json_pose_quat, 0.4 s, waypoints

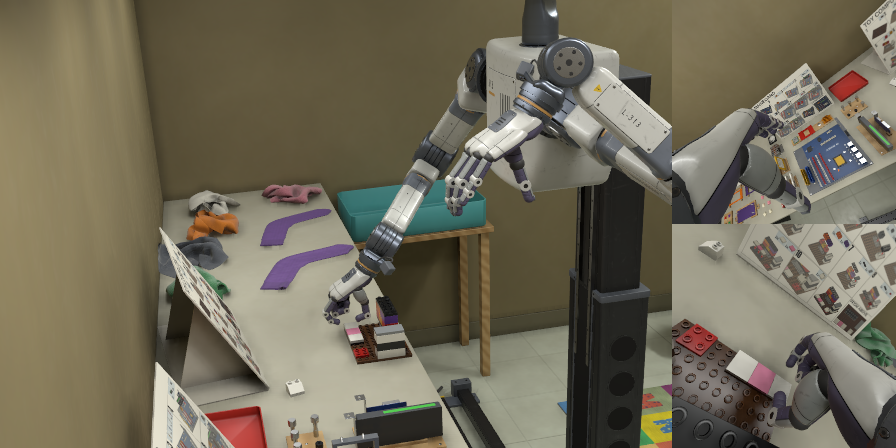R 436 -222 27, 0 0 -100, 100 2 0, 23, tips 16 21 107, 17 72 108, 7 44 67, -10 41 59, -22 39 53. L 310 450 537, 0 0 -100, -100 0 0, 96, tips 15 12 123, 21 -106 124, 4 -106 125, -13 -107 122, -28 -104 102. Base. Camera 715 1605 948, -14 -93 -34, -98 17 -7
{"right": {"position": [0.436, -0.222, 0.027], "rotation": [0.002, 0.702, 0.712, -0.001], "gripper": 0.023, "thumb": [0.016, 0.021, 0.107], "index": [0.017, 0.072, 0.108], "middle": [0.007, 0.044, 0.067], "ring": [-0.010, 0.041, 0.059], "little": [-0.022, 0.039, 0.053]}, "left": {"position": [0.310, 0.450, 0.537], "rotation": [0.001, -0.707, 0.707, 0.000], "gripper": 0.096, "thumb": [0.015, 0.012, 0.123], "index": [0.021, -0.106, 0.124], "middle": [0.004, -0.106, 0.125], "ring": [-0.013, -0.107, 0.122], "little": [-0.028, -0.104, 0.102]}, "base": [0.000, 0.000, 0.000]}

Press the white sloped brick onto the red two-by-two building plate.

{"right": {"position": [0.470, -0.172, 0.047], "rotation": [0.002, 0.681, 0.732, -0.001], "gripper": 0.022, "thumb": [0.017, 0.021, 0.107], "index": [0.017, 0.073, 0.108], "middle": [0.007, 0.044, 0.074], "ring": [-0.010, 0.040, 0.065], "little": [-0.022, 0.039, 0.058]}, "left": {"position": [0.311, 0.451, 0.537]}}
